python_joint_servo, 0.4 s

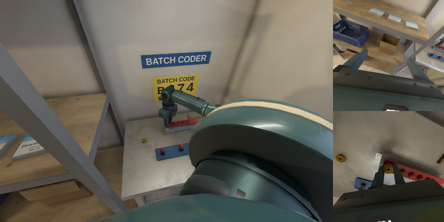R joints 20 57 -17 86 59 -94 8, 428 -472 74, 0 0 -100, -5 -100 0, 25. L joints -25 35 75 141 -77 90 -17, 283 373 352, 76 -41 -49, -47 -88 2, 110. Torso joints 507. Base. Head -49 39. Camera 86 -65 596, 51 -59 -63, -75 -66 0
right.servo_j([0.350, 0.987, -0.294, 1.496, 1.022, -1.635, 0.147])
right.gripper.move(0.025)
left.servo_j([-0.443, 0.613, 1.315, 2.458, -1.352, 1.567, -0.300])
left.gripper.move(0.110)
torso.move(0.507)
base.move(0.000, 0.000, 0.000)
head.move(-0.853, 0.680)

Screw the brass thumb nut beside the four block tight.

right.servo_j([0.312, 0.896, -0.159, 1.496, 0.916, -1.713, 0.962])
right.gripper.move(0.018)
head.move(-0.851, 0.680)
